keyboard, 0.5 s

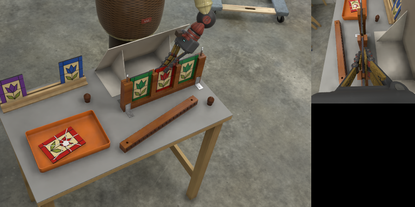R 154 1182 1245, -54 78 -33, -52 1 86, 5. Base. Camera 1354, 7 75 66, 100 -9 0

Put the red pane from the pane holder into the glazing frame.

> a1 f1 z24
